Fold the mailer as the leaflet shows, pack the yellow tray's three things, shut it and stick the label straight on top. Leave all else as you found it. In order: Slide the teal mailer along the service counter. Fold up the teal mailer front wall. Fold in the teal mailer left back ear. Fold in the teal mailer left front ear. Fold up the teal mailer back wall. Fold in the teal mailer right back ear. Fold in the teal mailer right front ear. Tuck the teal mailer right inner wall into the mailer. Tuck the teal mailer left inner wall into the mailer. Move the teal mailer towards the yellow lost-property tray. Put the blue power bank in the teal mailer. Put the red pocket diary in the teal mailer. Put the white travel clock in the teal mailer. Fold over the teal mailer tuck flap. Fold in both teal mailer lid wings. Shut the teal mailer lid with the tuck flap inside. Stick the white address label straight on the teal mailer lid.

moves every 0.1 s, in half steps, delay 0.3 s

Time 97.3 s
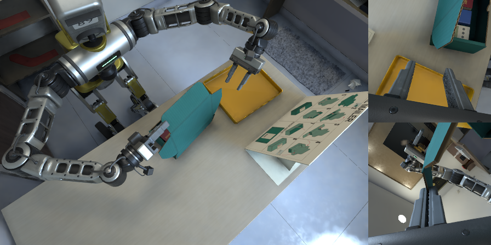C568 R495653315567500574460585536002e388661285 L557669361468583453425509566044e532651438

R501528496440500433500e502528499
R504528495440500433500
R506524493440500433500
R511522491440500433500
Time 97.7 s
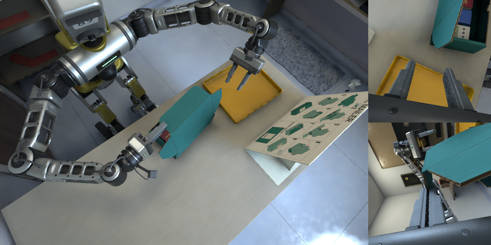C568 R494659316567500575509599493002e387670284 L557669361468583453425508566044e532651438

R514520487442500434500
R515518485447500439500
R509504490481500480500
R503488497524500526500e502480499
